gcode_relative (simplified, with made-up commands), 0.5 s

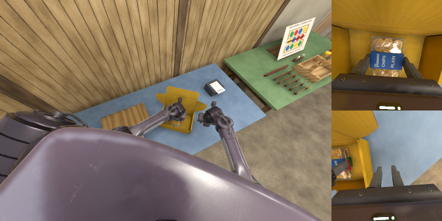R 511 -92 124, 21 2 -98, 11 -99 0, 22. L 506 92 58, 20 3 -98, 11 -99 -1, 77. Base. Camera 117 25 877, 44 18 -88, 38 -93 0

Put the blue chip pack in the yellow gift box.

T1 G91 G1 X-0.4 Y0.0 Z0.2
T2 G91 G1 X0.0 Y0.8 Z-2.4 A0.0 B0.0 C0.0 S92.3
